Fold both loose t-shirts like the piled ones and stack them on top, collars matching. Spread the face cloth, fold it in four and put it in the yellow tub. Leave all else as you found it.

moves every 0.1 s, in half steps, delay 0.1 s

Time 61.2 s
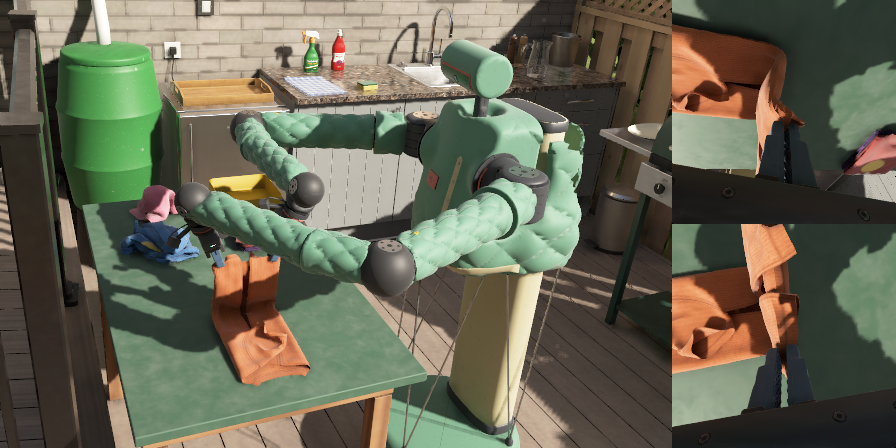C525 R475716653462593502460481589007e449665769 L443715640523592530460481590003e542667566

R530490437505500504500e509462418 L528492436
R530498437506500502500e513460416 L530496437503498502500
R526494439504500501500e516460418 L527496440506500502500
R527498440504500501500e516482421 L526498439506500502500
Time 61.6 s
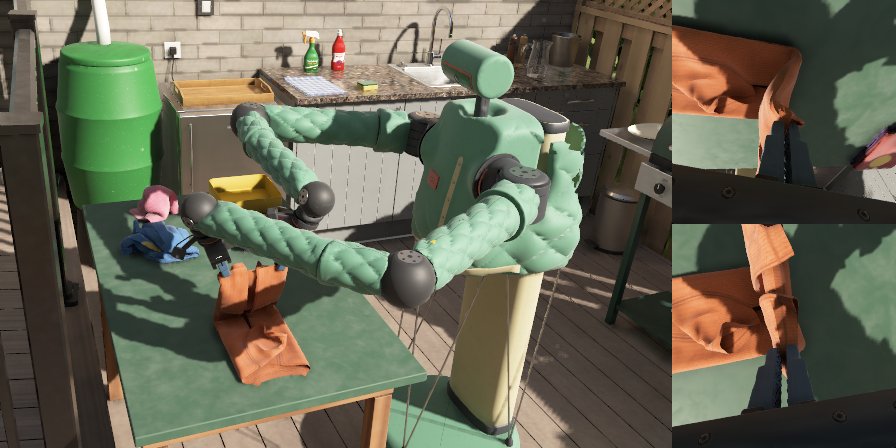C525 R480715640460591507460476589007e452654753 L449714627522592534460477589003e552667558

R527506443503500502500 L526504441506500502500
R526510441505500504500 L526508441
R527514440 L527516440504500501500
R528518438504500501500e527496417 L527520440506500502500
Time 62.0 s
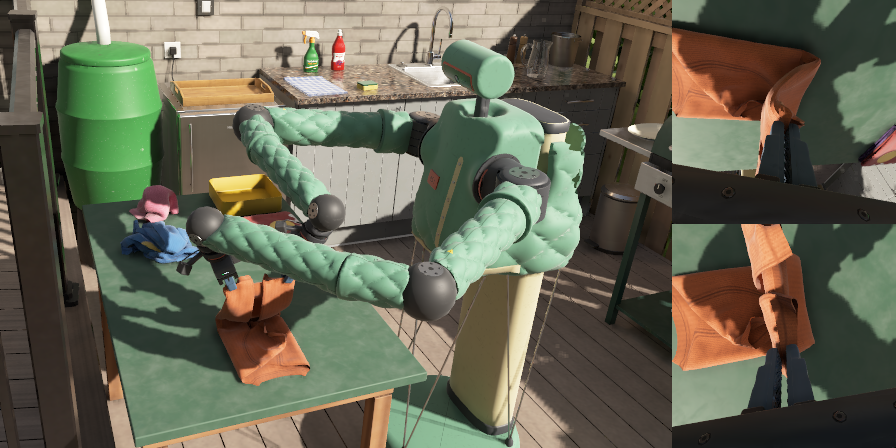C525 R486716627459591510461473588007e456651737 L454716614521591537460473588003e561669551

R527522443506500502500e532478418 L527524440506500502500
R526524444505498504500e533486419 L526524444505500504500
R524528447503498502500e530514427 L524528447505500504500
R523534449504500501500 L523534449503500502500
